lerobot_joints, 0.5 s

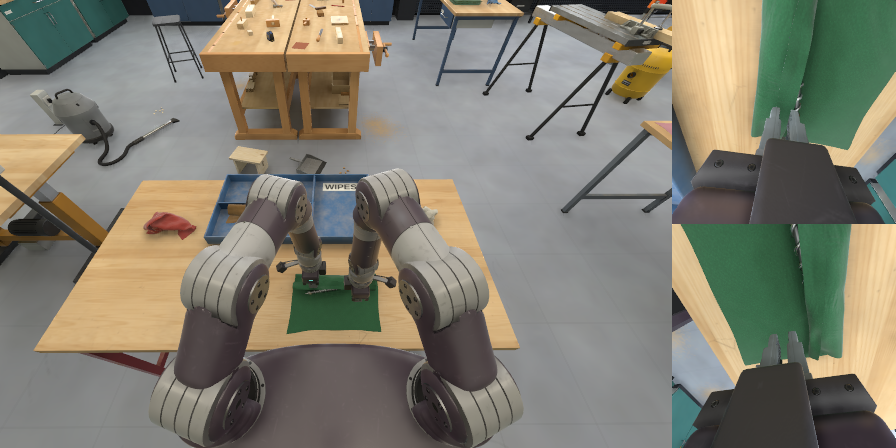R joints -22 49 23 107 -1 0 -68, 362 -70 858, 1 0 -100, 100 1 1, 14. L joints -18 51 27 91 0 11 -72, 414 77 848, 0 0 -100, -100 -1 0, 14. Torso joints 809. Base. Head 0 52. Camera 18 0 1678, 61 0 -79, 0 -100 0
{"right_j1.pos": -21.7, "right_j2.pos": 49.2, "right_j3.pos": 22.9, "right_j4.pos": 107.1, "right_j5.pos": -1.1, "right_j6.pos": 0.1, "right_j7.pos": -67.6, "right_grip.pos": 15, "left_j1.pos": -17.6, "left_j2.pos": 50.8, "left_j3.pos": 27.2, "left_j4.pos": 91.2, "left_j5.pos": 0.3, "left_j6.pos": 10.9, "left_j7.pos": -72.3, "left_grip.pos": 15, "t1.pos": 809.4, "forward.pos": 0.0, "left.pos": 0.0, "turn_left.pos": 0.0, "pan.pos": 0.0, "tilt.pos": 52.1}

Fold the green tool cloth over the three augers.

{"right_j1.pos": -22.8, "right_j2.pos": 47.5, "right_j3.pos": 24.5, "right_j4.pos": 110.1, "right_j5.pos": 1.2, "right_j6.pos": -2.5, "right_j7.pos": -68.8, "right_grip.pos": 15, "left_j1.pos": -17.4, "left_j2.pos": 50.3, "left_j3.pos": 27.4, "left_j4.pos": 91.8, "left_j5.pos": 0.2, "left_j6.pos": 10.6, "left_j7.pos": -72.4, "left_grip.pos": 15, "t1.pos": 809.4, "forward.pos": 0.0, "left.pos": 0.2, "turn_left.pos": 0.0, "pan.pos": 0.0, "tilt.pos": 52.1}
